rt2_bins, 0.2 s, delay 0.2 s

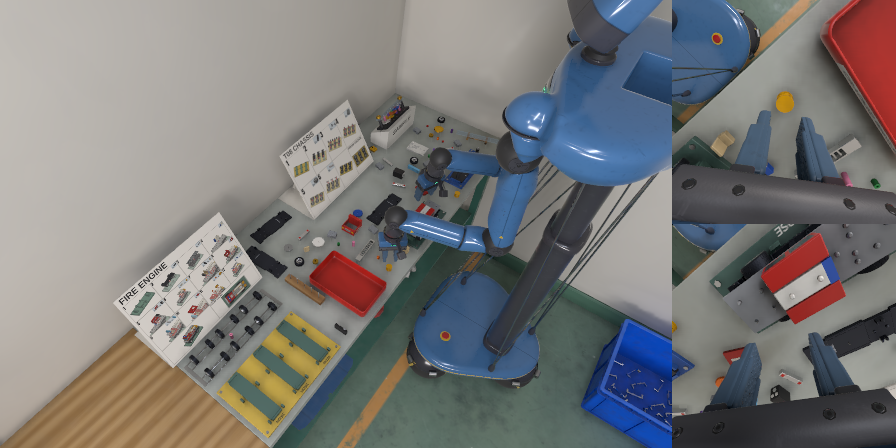R 381 21 114, 17 -7 -98, 39 92 0, 51. L 340 316 64, 0 0 -100, 77 64 0, 29. Base. Camera -78 1191 1444, 38 -50 -78, -80 -60 0

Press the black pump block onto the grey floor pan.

0 154 109 124 132 134 88 117 128 128 128 128 128 128 176 128 128 128
